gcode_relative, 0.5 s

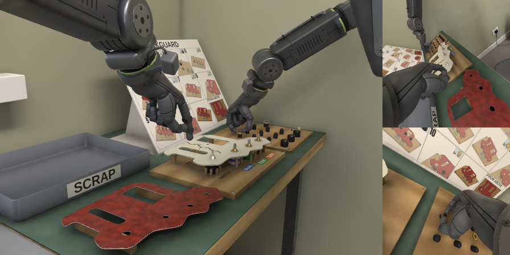R 587 -188 6, -21 2 -98, 97 11 -21, 4, tips 15 27 90, 15 48 92, 5 38 52, -8 36 47, -18 35 43. L 384 178 104, -1 5 -100, -38 92 5, 0, tips 27 -66 80, 24 -92 102, 5 -33 54, -8 -32 50, -19 -32 46. Base. Camera -68 461 273, 78 -57 -26, -59 -81 1

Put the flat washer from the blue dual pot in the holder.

T1 G91 G1 X0.0 Y0.0 Z0.0 A0.0 B0.0 C0.0 S13.0
T1 M100 (thumb) -0.3 -5.9 0.3
T1 M100 (index) -1.1 8.3 0.1
T1 M100 (middle) 0.0 -1.1 2.7
T1 M100 (ring) 0.1 -0.7 2.3
T1 M100 (little) -0.4 -0.5 2.0
T2 G91 G1 X0.0 Y0.0 Z0.0 A0.0 B0.0 C0.0 S0.3
